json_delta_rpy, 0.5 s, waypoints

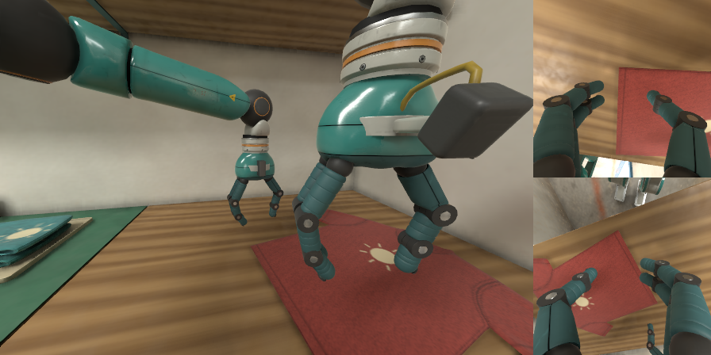R 361 -11 173, 0 0 -100, -26 97 0, 60, tips 0 -44 146, 12 33 147, -12 33 147. L 558 169 99, 0 1 -100, 66 -75 -1, 60, tips 0 44 146, 12 -33 147, -12 -33 147. Base. Head 18 14. Camera 197 28 285, 92 29 -24, 30 -95 0

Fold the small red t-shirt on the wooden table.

{"right": {"position": {"x": -3.6, "y": -7.0, "z": -39.0}, "rotation": {"roll": 0.0, "pitch": 0.0, "yaw": 7.7}, "grip": 0.27, "thumb": {"thumb_x": 0.0, "thumb_y": 14.6, "thumb_z": -1.0}, "index": {"index_x": 0.0, "index_y": -8.8, "index_z": -1.5}, "middle": {"middle_x": 0.0, "middle_y": -8.8, "middle_z": -1.5}}, "left": {"position": {"x": 3.4, "y": -1.4, "z": -16.9}, "grip": 0.28, "thumb": {"thumb_x": 0.0, "thumb_y": -14.2, "thumb_z": -1.0}, "index": {"index_x": 0.0, "index_y": 8.4, "index_z": -1.5}, "middle": {"middle_x": 0.0, "middle_y": 8.4, "middle_z": -1.5}}, "base": {"forward": 0.1, "left": 0.0, "turn_left": 0.0}}
